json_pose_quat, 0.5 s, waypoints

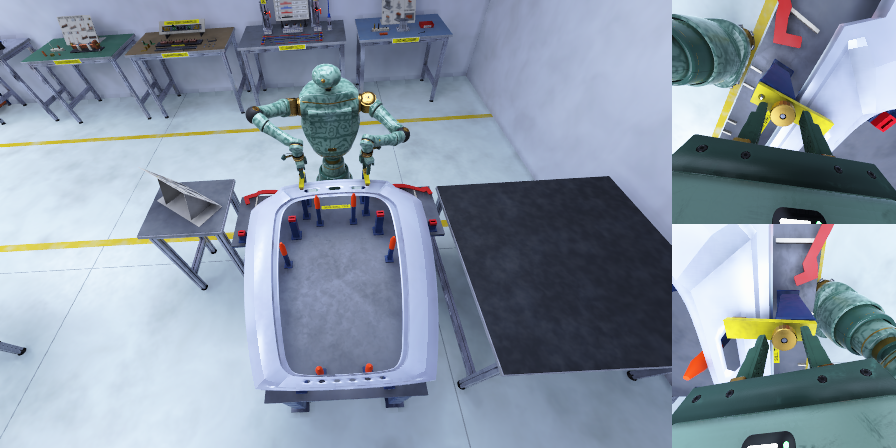R 439 -198 294, 0 -1 -100, -97 -24 0, 46. L 440 203 294, 0 0 -100, 95 32 0, 46. Base. Camera 1734 15 1481, -60 -1 -80, 4 100 -4
{"right": {"position": [0.439, -0.198, 0.294], "rotation": [0.002, 0.786, -0.618, 0.002], "gripper": 0.046}, "left": {"position": [0.440, 0.203, 0.294], "rotation": [0.002, -0.585, -0.811, -0.001], "gripper": 0.046}, "base": [0.000, 0.000, 0.000]}

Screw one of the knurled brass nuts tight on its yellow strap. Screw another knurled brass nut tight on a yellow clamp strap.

{"right": {"rotation": [0.002, 0.898, -0.440, 0.003]}, "left": {"rotation": [0.002, -0.402, -0.915, -0.003]}}
